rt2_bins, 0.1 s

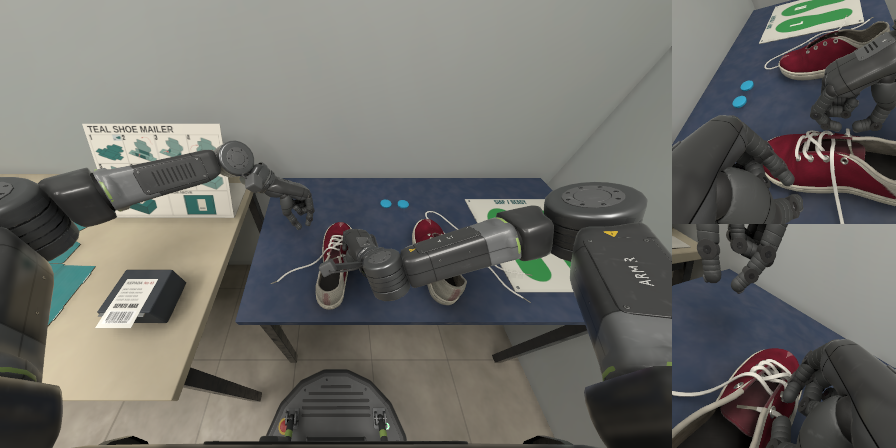R 438 -25 86, 22 22 -95, 97 6 24, 5, tips 17 32 106, 18 61 108, 6 44 74, -10 40 65, -22 40 58. L 490 87 157, -27 -14 -95, -47 88 0, 2, tips 15 -35 125, 16 -59 126, 7 -43 74, -10 -40 66, -22 -39 59. Base. Head 0 46. Camera 100 1 602, 66 0 -76, 0 -100 0

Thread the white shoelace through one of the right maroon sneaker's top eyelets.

0 128 128 128 128 128 128 239 128 128 128 128 128 128 128 128 128 128 128 128 129 127 129 128 128 128 128 128 128 250 128 128 128 128 128 128 128 128 128 128 128 128 128 128 128 128 128 128 128 128
